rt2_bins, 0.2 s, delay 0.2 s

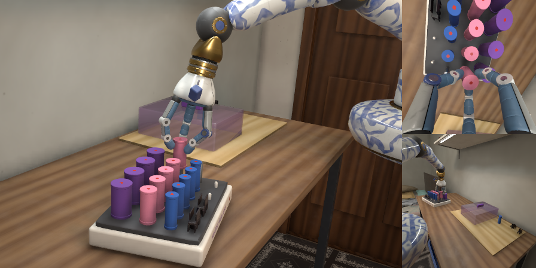R 462 569 128, 10 27 -96, 99 -4 9, 24, tips 0 -19 146, 17 10 146, -18 10 146. Base. Camera -3 1322 445, 46 -83 -31, -86 -50 6

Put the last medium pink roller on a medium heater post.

0 128 128 120 128 127 128 238 128 128 128 128 128 128 128 128 128 128 128 128
